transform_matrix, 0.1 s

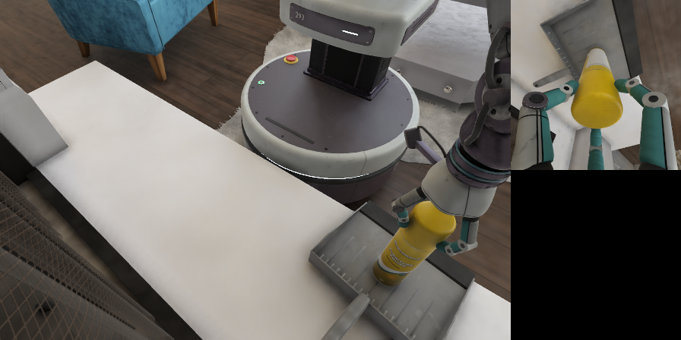R 378 366 206, 0 0 -100, -49 87 0, 49, tips 0 -30 122, 28 16 122, -28 16 122. Camera 689 322 597, -47 -43 -77, -64 77 -4
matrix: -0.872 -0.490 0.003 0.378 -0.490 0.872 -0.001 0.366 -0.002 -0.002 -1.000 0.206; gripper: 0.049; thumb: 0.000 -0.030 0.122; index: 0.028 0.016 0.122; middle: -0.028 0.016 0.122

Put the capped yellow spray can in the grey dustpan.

matrix: -0.872 -0.490 0.001 0.377 -0.490 0.872 0.000 0.365 -0.001 -0.001 -1.000 0.204; gripper: 0.034; thumb: 0.000 0.000 0.108; index: -0.009 -0.005 0.098; middle: 0.010 -0.004 0.098
